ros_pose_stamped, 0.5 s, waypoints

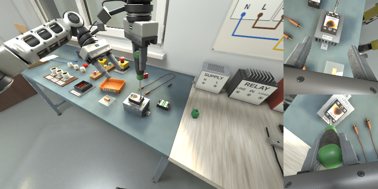R 443 51 243, 0 0 -100, 81 58 0, 29. L 488 167 184, -23 -63 -74, -94 34 0, 64. Base. Head 6 42. Camera 123 9 397, 74 8 -67, 11 -99 0
right_pose: {position: {x: 0.4435, y: 0.0508, z: 0.2431}, orientation: {x: 0.457, y: 0.889, z: -0.001, w: 0.001}}
right_gripper: {position: 0.0289}
left_pose: {position: {x: 0.4883, y: 0.1669, z: 0.1836}, orientation: {x: 0.536, y: -0.764, z: 0.207, w: 0.294}}
left_gripper: {position: 0.0639}
base: {forward: 0.0000, left: 0.0000, turn_left: 0.000}
head: {pan: 0.108, tilt: 0.734}

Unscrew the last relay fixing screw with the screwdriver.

right_pose: {position: {x: 0.4415, y: 0.0510, z: 0.2411}, orientation: {x: -0.112, y: 0.994, z: -0.001, w: 0.003}}
right_gripper: {position: 0.0189}
left_pose: {position: {x: 0.4887, y: 0.1669, z: 0.1837}, orientation: {x: 0.536, y: -0.764, z: 0.207, w: 0.294}}
